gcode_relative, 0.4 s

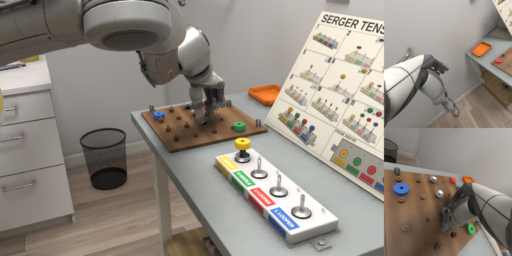R 609 -40 843, 0 0 -100, 63 77 0, 11, tips 17 32 122, 18 70 124, 7 47 81, -10 44 71. L 584 339 1087, 0 0 -100, -100 0 0, 104, tips 9 10 133, 25 -112 135, 6 -113 135, -11 -113 131. Base. Camera 381 -900 1222, 20 89 -41, 97 -24 -4

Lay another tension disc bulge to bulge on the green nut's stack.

T1 G91 G1 X0.0 Y0.0 Z0.0 A0.0 B0.0 C0.0 S0.0
T1 M100 (thumb) -0.7 1.3 -1.3
T1 M100 (index) 1.0 -1.2 -1.7
T1 M100 (middle) 0.0 0.7 -3.8
T1 M100 (ring) 0.0 0.0 -4.2
